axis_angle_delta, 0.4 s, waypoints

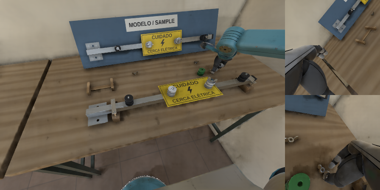R 545 -509 24, 0 0 -100, 40 -92 1, 6, tips 15 32 124, 16 63 125, 6 44 74. L 432 341 212, -1 0 -100, -97 26 1, 96, tips 15 33 110, 21 -126 110, 4 -126 112. Base. Head -14 51. Camera 177 -19 412, 61 -15 -78, -24 -97 0

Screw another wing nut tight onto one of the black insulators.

right position: 0.0 0.0 -0.7; gripper: 0.1; thumb: 0.0 -0.1 0.1; index: 0.0 0.0 0.1; middle: 0.1 0.0 0.1
left position: 0.0 0.0 0.0; thumb: 0.0 0.0 0.0; index: 0.0 0.0 0.0; middle: 0.0 0.0 0.0
base: 0.0 0.0 0.0
head: 0.1 0.0
